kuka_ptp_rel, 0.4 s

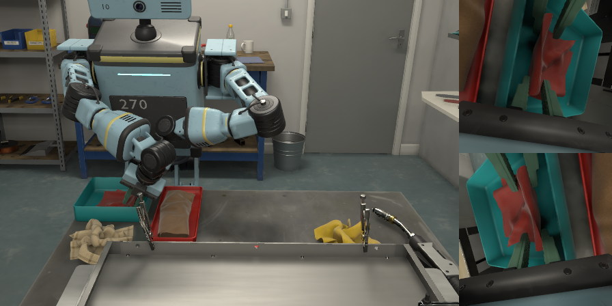R joints 107 -15 -113 49 -74 105 -114, 456 8 39, -32 -47 -82, -3 87 -49, 21. L joints 100 30 -108 133 -148 63 -55, 363 5 38, 38 -45 -81, 1 -87 49, 21. Torso joints 447. Base. Camera 1644 324 659, -93 -3 -36, -3 100 1

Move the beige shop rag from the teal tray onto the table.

R: PTP_REL {A1 0.93, A2 0.81, A3 1.29, A4 1.47, A5 0.63, A6 -0.34, A7 0.29}
R: GRIP(28.4)
L: PTP_REL {A1 1.78, A2 -0.32, A3 0.40, A4 0.76, A5 2.78, A6 1.67, A7 -0.56}
L: GRIP(28.4)
